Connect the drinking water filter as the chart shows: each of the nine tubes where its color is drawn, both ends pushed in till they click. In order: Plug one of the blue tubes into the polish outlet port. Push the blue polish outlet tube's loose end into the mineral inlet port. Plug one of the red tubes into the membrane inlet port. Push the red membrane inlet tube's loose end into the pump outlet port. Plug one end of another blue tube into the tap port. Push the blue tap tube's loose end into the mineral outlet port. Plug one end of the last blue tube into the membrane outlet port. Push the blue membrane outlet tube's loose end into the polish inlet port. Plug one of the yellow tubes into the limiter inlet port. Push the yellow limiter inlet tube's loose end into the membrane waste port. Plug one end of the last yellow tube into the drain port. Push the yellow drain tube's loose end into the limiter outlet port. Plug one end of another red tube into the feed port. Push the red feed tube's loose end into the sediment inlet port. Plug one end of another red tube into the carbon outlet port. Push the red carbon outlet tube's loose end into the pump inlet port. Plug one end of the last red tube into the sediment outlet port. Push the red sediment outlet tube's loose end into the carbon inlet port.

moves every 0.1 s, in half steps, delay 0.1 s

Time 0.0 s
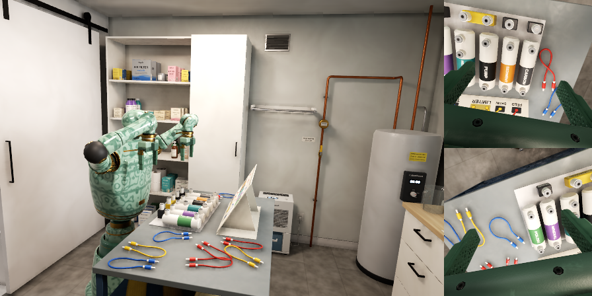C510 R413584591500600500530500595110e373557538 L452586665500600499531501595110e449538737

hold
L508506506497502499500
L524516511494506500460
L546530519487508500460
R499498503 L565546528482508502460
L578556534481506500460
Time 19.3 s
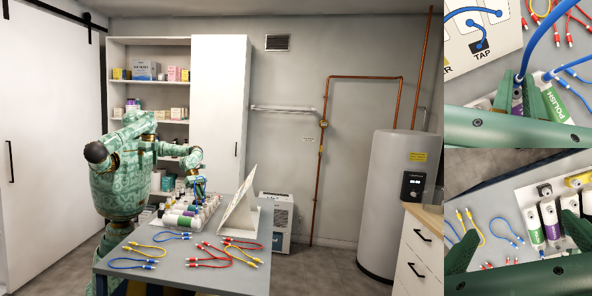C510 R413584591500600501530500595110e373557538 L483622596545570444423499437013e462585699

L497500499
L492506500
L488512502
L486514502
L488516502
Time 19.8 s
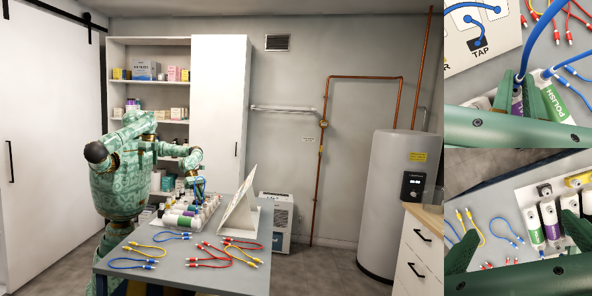C510 R413584591500600501530500595110e373557538 L481624596545570444423498437013e462585699

L492512500
L496508499
L497504499
L499504498
L500506500
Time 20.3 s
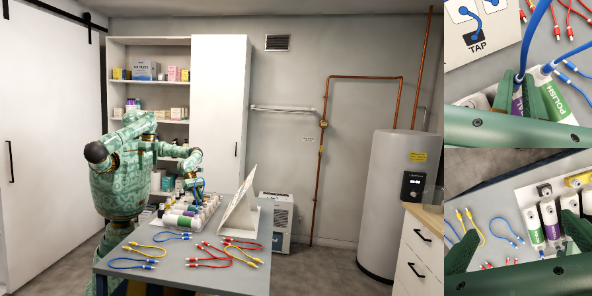C510 R413584591500600501530500595110e373557538 L480627596545570444423498437013e462587699

L500506500
L500504500
L500506500
L500508500
L500510500
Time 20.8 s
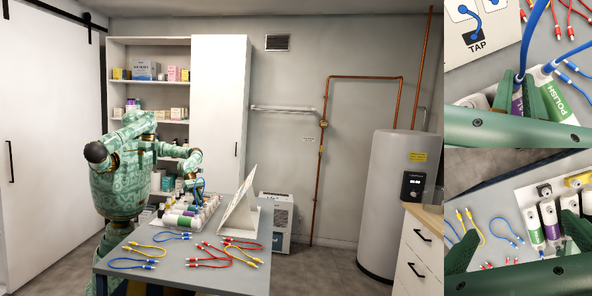C510 R413584591500600500530500595110e373557538 L480628596545569444423499437014e462588699

hold
hold
L499512498
L499522498
L499526498
L498528501
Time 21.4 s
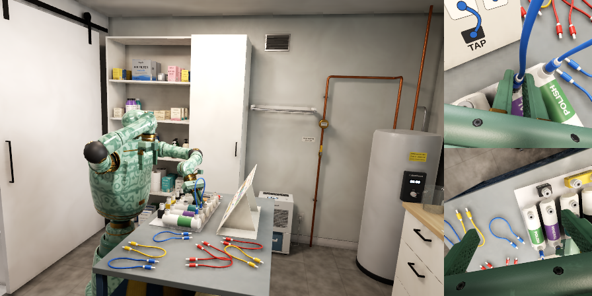C510 R413584591500600500530500595110e373557538 L480630596545569444423499437014e462589698

hold
hold
L497510499
L499502498
L497500499503500503500
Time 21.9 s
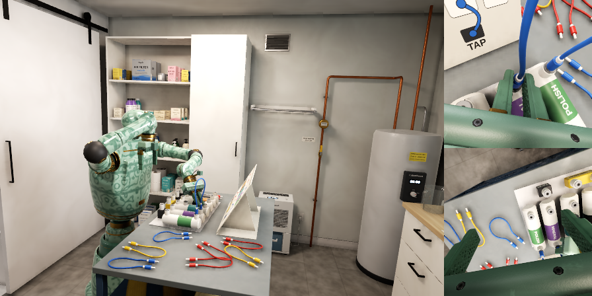C510 R413584591500600500530500595110e373557538 L480631596546568443423499437014e462590699

hold
hold
L498500501500500500515
hold
hold
